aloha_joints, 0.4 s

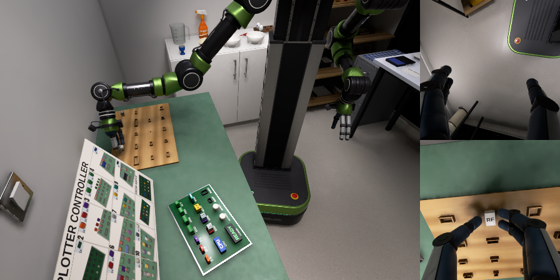R joints 65 38 57 -141 91 -83, 404 -747 885, -2 -1 -100, -93 -36 2, 27, tips 0 -23 145, 12 21 146, -12 21 147. L joints 1 -52 138 0 -105 -1, 164 220 832, 37 0 -93, -93 0 -37, 126, tips 0 75 145, 12 -74 147, -12 -74 147. Torso joints 644. Base. Camera 1067 -228 1594, -71 -13 -69, -14 99 -4
[0.010, -0.907, 2.415, -0.003, -1.831, -0.012, 1.00, 0.000, 0.075, 0.145, 0.012, -0.074, 0.147, -0.012, -0.074, 0.147, 1.126, 0.669, 0.999, -2.465, 1.593, -1.448, 0.21, 0.000, -0.023, 0.145, 0.012, 0.021, 0.146, -0.012, 0.021, 0.147, 0.644, 0.000, 0.000, 0.000]

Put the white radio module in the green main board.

[0.008, -0.907, 2.415, -0.003, -1.831, -0.010, 1.00, 0.000, 0.075, 0.145, 0.012, -0.074, 0.147, -0.012, -0.074, 0.147, 1.125, 0.671, 0.987, -2.465, 1.584, -1.455, 0.21, 0.000, -0.023, 0.145, 0.012, 0.022, 0.146, -0.012, 0.022, 0.147, 0.644, 0.000, 0.000, 0.000]
